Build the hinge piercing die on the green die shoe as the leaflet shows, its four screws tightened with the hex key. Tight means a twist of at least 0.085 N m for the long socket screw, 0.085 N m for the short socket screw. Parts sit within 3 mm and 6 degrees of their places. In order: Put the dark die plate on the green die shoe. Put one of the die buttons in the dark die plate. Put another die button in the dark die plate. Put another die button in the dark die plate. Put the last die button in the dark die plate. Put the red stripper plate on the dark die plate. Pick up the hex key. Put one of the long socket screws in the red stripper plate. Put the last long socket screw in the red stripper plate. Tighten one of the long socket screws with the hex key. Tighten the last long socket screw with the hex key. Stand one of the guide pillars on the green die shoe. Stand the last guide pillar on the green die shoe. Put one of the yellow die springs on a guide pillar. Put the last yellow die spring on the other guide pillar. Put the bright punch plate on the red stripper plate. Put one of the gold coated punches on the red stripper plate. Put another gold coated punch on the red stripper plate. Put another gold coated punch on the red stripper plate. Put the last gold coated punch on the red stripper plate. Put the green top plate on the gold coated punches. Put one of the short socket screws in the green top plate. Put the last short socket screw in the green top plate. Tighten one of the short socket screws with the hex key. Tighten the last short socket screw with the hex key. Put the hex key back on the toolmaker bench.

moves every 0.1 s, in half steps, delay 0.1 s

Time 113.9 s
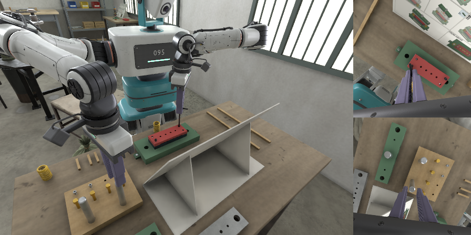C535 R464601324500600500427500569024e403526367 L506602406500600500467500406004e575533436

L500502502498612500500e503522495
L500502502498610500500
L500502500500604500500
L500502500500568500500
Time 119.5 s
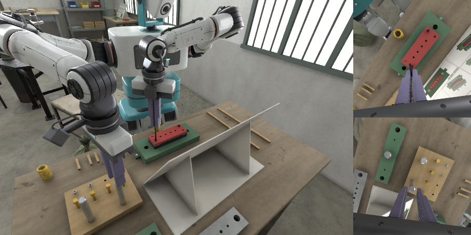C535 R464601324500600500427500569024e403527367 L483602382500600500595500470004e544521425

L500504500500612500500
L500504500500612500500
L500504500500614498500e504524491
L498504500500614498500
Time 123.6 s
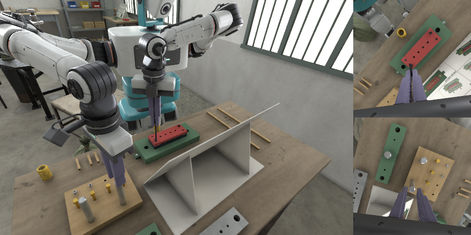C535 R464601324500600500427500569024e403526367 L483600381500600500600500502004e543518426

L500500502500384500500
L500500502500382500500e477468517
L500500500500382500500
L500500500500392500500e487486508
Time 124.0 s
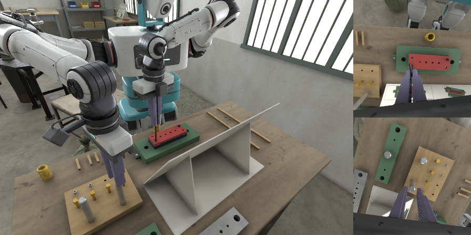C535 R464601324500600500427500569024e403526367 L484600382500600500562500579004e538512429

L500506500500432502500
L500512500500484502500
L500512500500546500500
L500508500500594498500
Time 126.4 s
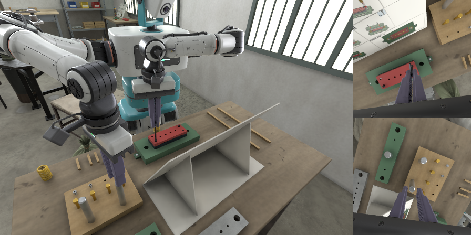C535 R464601324500600500427500569024e403526367 L483602382500600500402500478004e548536420

L502504500500618500500
L502504500500610500500
L500504500500568500500
L500504500500524500500
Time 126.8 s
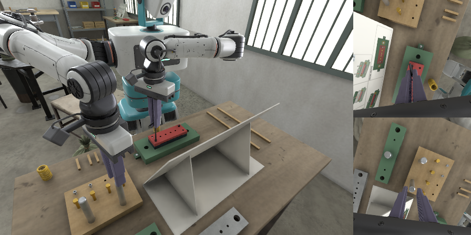C535 R464601324500600500427500569024e403526367 L483602382500600500420500560004e549540419

hold
hold
L500494500
L500486500502492500500
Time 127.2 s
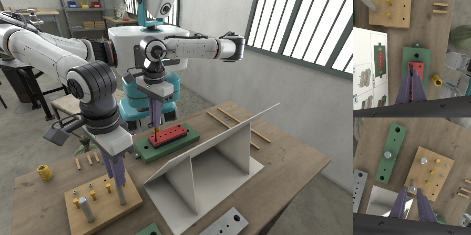C535 R464601324500600500427500569024e403526367 L483602382500600500427500569004e549541419

L500486500500450500500e496482503
L498496500500406500500e499476506
L498500500500388500500
L500500498500384500500
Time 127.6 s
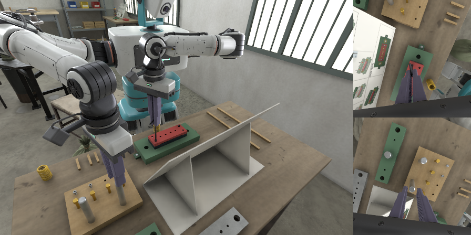C535 R464601324500600500427500569024e403526367 L483600382500600500407500538004e548537419

L500500498500382500500e497482505
L500500498500382500500
L498500500500384500500e497480507
L500500500500384500500
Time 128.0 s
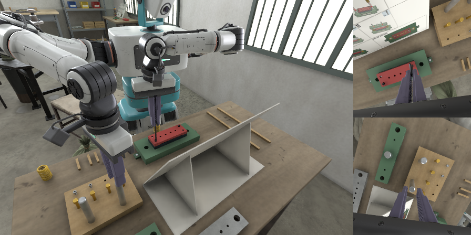C535 R464601324500600500427500569024e403526367 L483600382500600500412500452004e547534420

L500500500500382500500e495476507
L500500498500382500500
L500498498500384500500e493476507
L500500498500384500500
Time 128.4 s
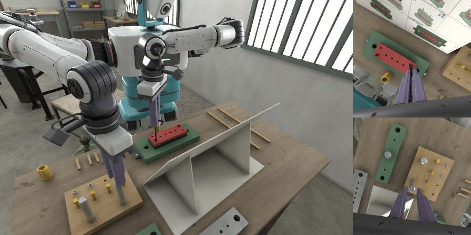C535 R464601324500600500427500569024e403526367 L483600382500600500481500402004e546529421

L502500500500382500500e494474509
L502500500500382500500
L502500500500382500500e490472512
L502500500500382502500
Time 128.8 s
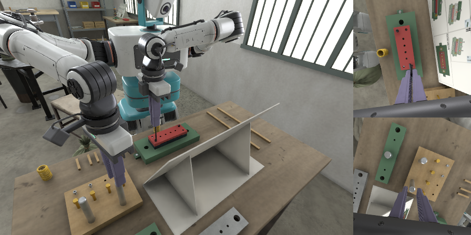C535 R464601324500600500427500569024e403526367 L483600381500600500564500423004e545524423

L500498500500384502500e488470514
L500498502500384500500
L500500502500382500500e481466516
L500500502500382500500
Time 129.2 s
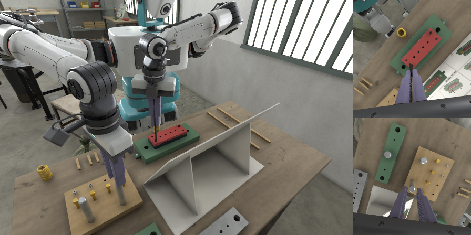C535 R464601324500600500427500569024e403526367 L483600381500600500600500490004e542517426

L502500500500384500500
L500500500500384500500e477470517
L500500502500382500500e482478513
L500500502500390500500
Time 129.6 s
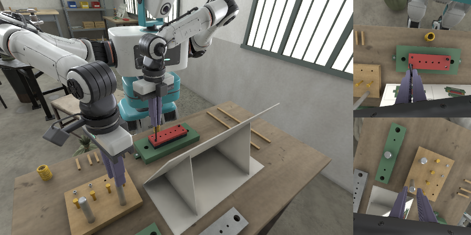C535 R464601324500600500427500569024e403526367 L484600382500600500562500579004e537511429

L500508500500432502500e496498503
L500512500500486500500e510514490
L500512500500546500500e525530481
L500508500500592500500
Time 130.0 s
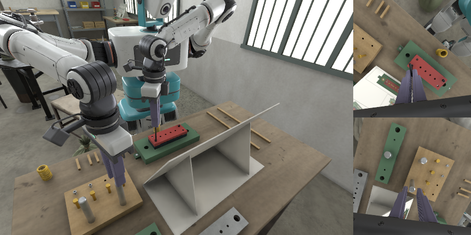C535 R464601324500600500427500569024e403526367 L483601382500600500516500599004e536510430

L502504500500614500500
L502504500500618500500e521534484
L502504500500618500500
L500504498500618498500e512530486
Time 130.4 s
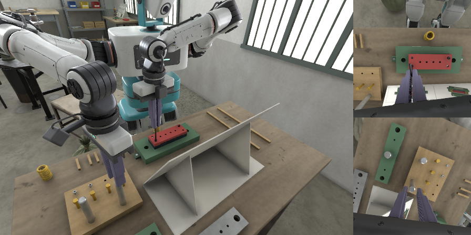C535 R464601324500600500427500569024e403526367 L483602382500600500574500567004e542518426

L500504498500618498500
L500504498500618498500e510530488
L502504498500618500500
L502504498500618500500e508526490
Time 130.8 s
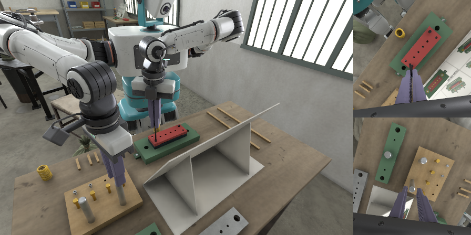C535 R464601324500600500427500569024e403526367 L483602382500600500597500475004e545524423

L500504500500618500500
L500504500500618498500
L500504500500620498500e503522493
L500504500500620500500
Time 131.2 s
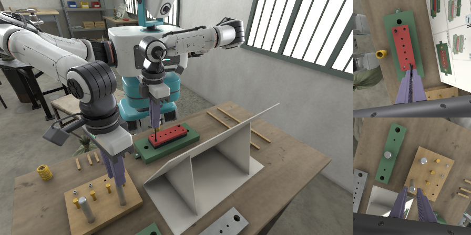C535 R464601324500600500427500569024e403526367 L483602382500600500542500409004e547530421

L500504500500618500500e505520495
L500504500500618500500
L500504500498618500500
L500504500498618500500e503516495
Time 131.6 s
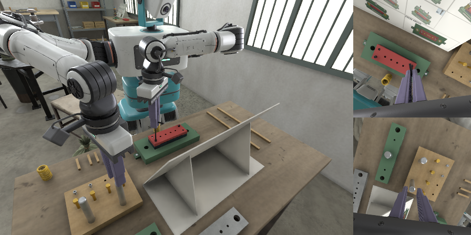C535 R464601324500600500427500569024e403526367 L483602382500600501465501406004e547535420

L502504500500618500500e502502500
L502504500500618500500
L502504500498618500500e504512497
L502504500498620500500
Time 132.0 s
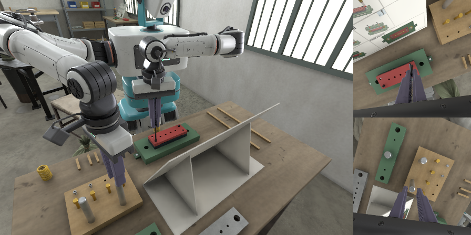C535 R464601324500600500427500569024e403526367 L483602382500600501402500478004e548537419

L500504500500620500500
L500504500500610500500e502514498
L500504500500568500500
L500504500500526500500
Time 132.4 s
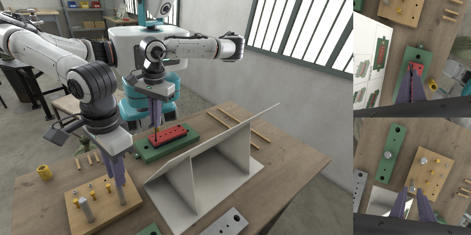C535 R464601324500600500427500569024e403526367 L483602382500600500420500560004e549540419

hold
hold
R500500500500500500511
hold
hold
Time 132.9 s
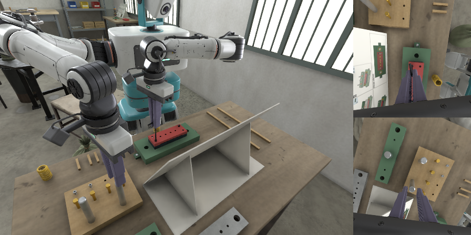C535 R464601324500600500427500569024e403526367 L483602382500600500428500569004e549541419

hold
R500504500 L500502500
R500520500 L500494500
R500536500 L500486500500492500500
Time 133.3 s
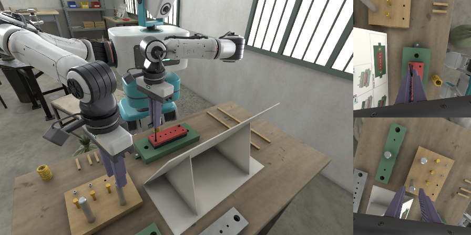C535 R464601324500600500427500569035e403527367 L483602382500600500428500569004e549541419

R500542500 L500488500500450500500
R500536500 L498496500500406500500e496484503
R500522500 L498500500500386500500
L498500500500384500500e497480505
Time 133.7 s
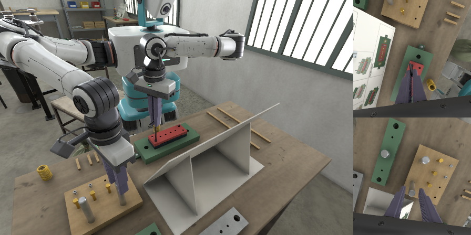C535 R464609324500600500427500569035e403530366 L483600382500600500408500538004e548538419

L500500500500384500500
L500498498500382500500
L500500498500382500500e495478505
L498500500500384500500
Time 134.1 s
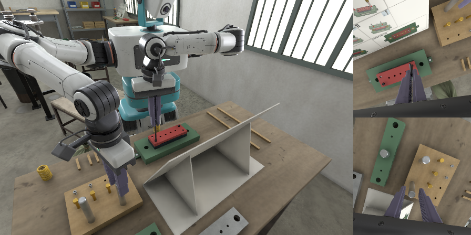C535 R464610324500600500427500569035e403530366 L483600382500600500407500463004e548535420

L500500498500384500500e495478507
L500500498500382500500
L500500498500382500500e493476507
L502500500500382500500
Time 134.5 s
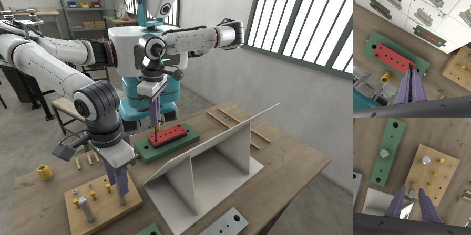C535 R464610324500600500427500569035e403530366 L483600382500600500470500405004e546530421

L502498500500382502500e496474509
L502500500500384502500
L502500500500384500500e490474510
L500500500500382500500
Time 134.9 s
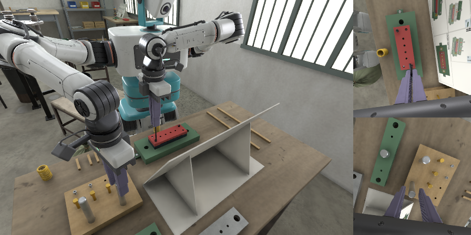C535 R464610324500600500427500569035e403530366 L483600381500600500556500417004e545525423

L500498500500382500500e486470513
L502500502500384500500
L502500500500384500500e484470513
L500500500500382500500
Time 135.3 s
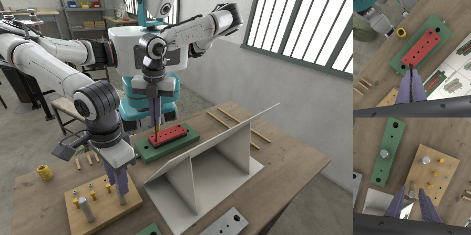C535 R464610324500600500427500569035e403530366 L483600381500600500600500491004e542518426

L500500500500382500500e479468516
L500500502500384502500
L500498502500384502500
L500500502500390500500
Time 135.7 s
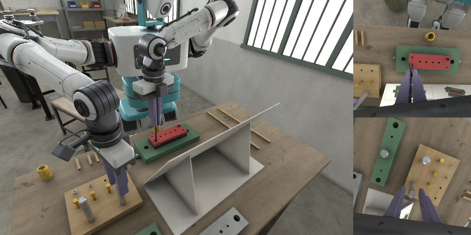C535 R464610324500600500427500569035e403530366 L484600382500600500570500571004e538512429

L498508500500432500500e493494503
L500514500500484500500e503508495
L502512500500546500500
L500506500500594500500
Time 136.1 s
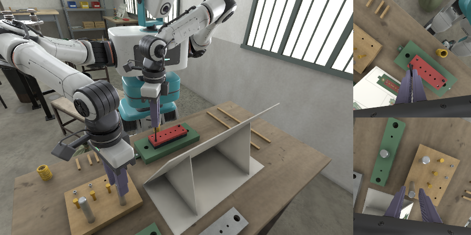C535 R464610324500600500427500569035e403530366 L483601382500600500515500599004e536510430

L500504500500614500500e523532483
L502504500500618500500
L502504500500618500500e519532484
L502504498500618498500
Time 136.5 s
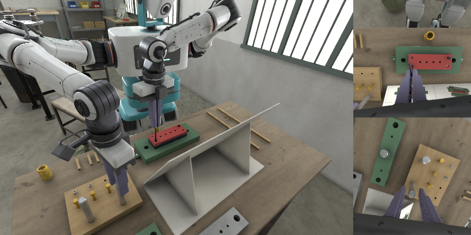C535 R464610324500600500427500569035e403530366 L483602382500600500581500559004e541517426

L500504498500618498500
L500504498500618498500e512530488
L500504498500618500500
L502504500500620500500e508526490
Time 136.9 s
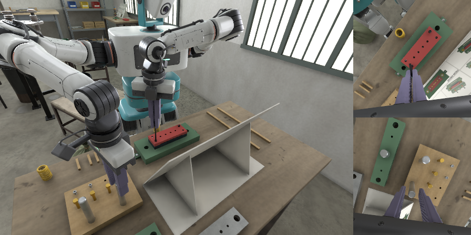C535 R464610324500600500427500569035e402530366 L483602382500600500597500475004e544523423

L500504500500620500500
L500504500500618498500
L500504500500618498500e504524491
L502504500500618500500
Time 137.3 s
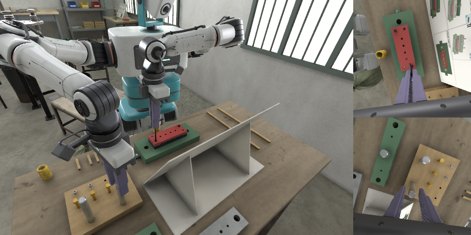C535 R464610324500600500427500569035e402530366 L483602382500600500551500414004e546529421

L502504500500618500500e507520495
L502504500500620500500
L500504500498620498500
L502504500498618500500e503516495
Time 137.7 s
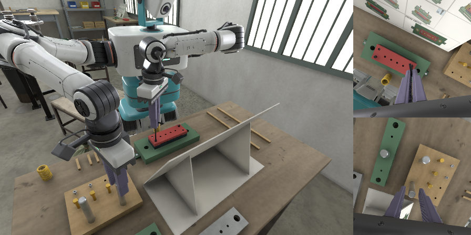C535 R464610324500600500427500569035e403530366 L483602382500600501455500411004e548534420

L502504500500618500500
L502504500500618500500e502506500
L500504500498620500500
L502504500498612500500e504512497
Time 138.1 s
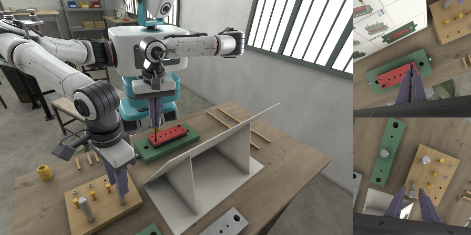C535 R464610324500600500427500569035e403530366 L483602382500600501403500478004e548537419

L502504500500572498500
hold
hold
hold
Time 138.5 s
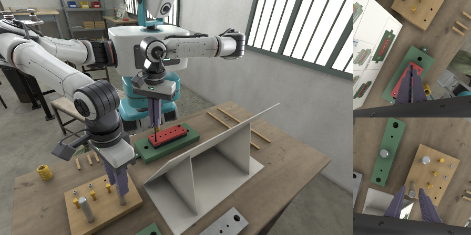C535 R464610324500600500427500569035e403530366 L483602382499600500404499529005e549538419

R500500500500500500464
hold
hold
hold
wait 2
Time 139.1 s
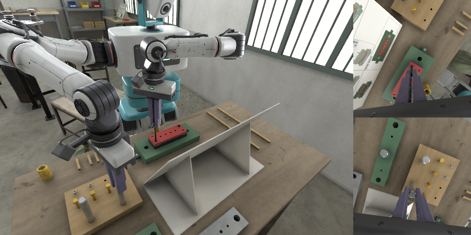C535 R464610324500600500427500569017e402530366 L483602382499600500404499529005e549538419

hold
hold
R502488500 L500502500502492498500
R500466500 L500502500502468498500
R502440510 L502488502500462498500
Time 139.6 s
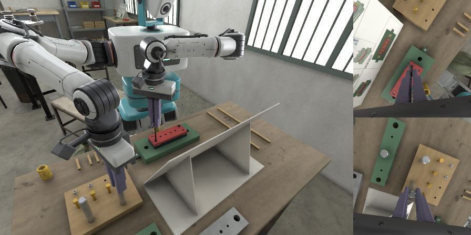C535 R464610324500600500427500569017e403530366 L483602382500600500403500526005e549538419

R505424529 L505464503500478500500
R511430559 L523452514500488500500
R517450590e480462524 L551456531500486500500e550472529
R521472612e480466524 L578470547500480500500e579476542
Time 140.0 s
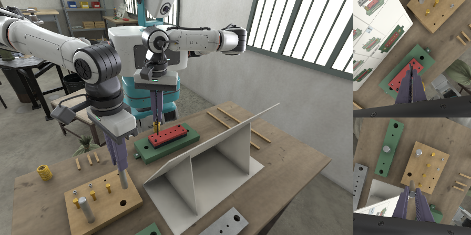C535 R466594333501600499427501569017e400523369 L487595384500600500400500506004e550535420

R520488620e486472521 L596488559500478500500e598492555
R520500620 L606502566502478500500e603504564
R521506622 L608506567502478500500e599506575
R520514616 L608506567502476500500e593510584
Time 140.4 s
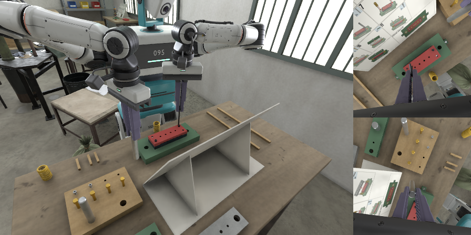C535 R470592359500600499427501569017e397517374 L508593397500600499401499489004e570532433

R518526607 L610508567502476500500e587514594
R515536581 L610508567504476499500
R508542543 L610506567504476497500
R503536518 L608506565502478498500
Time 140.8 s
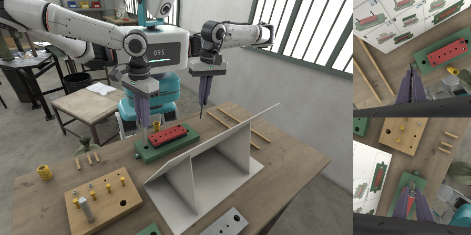C535 R473599379500600499427501569017e400513375 L532594412499600499404499471004e590536453

L608508565502478500500e547526623
L608508565502476500500e536528626
L603506564502478498500e522530618
L587506553502482498500
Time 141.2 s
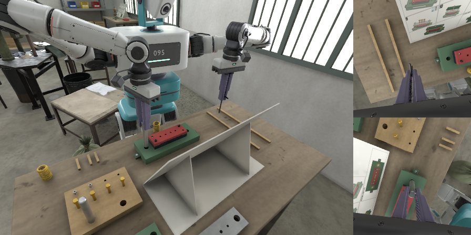C535 R473602380500600500427500569017e401514374 L555595426499600499411499455004e601542481

L564504539502486498500
L541502523502492498500
hold
hold
